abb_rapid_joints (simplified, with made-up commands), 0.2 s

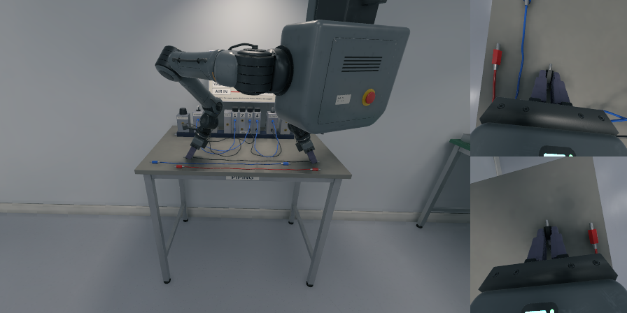R joints 96 7 -138 125 -67 2 136, 225 -212 17, -21 -45 -87, -90 43 0, 13. L joints 95 33 -132 98 -70 -24 43, 488 348 17, 21 46 -86, 91 -42 -1, 13. Torso joints 619. Base. Camera -524 539 504, 82 -36 -44, -39 -92 2
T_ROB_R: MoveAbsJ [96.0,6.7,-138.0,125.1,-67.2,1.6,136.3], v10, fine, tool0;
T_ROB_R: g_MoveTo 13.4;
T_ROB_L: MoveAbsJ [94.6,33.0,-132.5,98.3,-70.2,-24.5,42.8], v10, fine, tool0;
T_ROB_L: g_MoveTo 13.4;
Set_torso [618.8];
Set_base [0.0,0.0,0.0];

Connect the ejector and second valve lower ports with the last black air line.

T_ROB_R: MoveAbsJ [97.1,7.0,-137.2,126.3,-67.7,2.4,136.8], v30, fine, tool0;
T_ROB_R: g_MoveTo 0.3;
T_ROB_L: MoveAbsJ [95.6,33.4,-132.1,99.3,-71.0,-24.2,42.9], v20, fine, tool0;
T_ROB_L: g_MoveTo 0.1;
Set_base [0.2,-0.1,0.0];
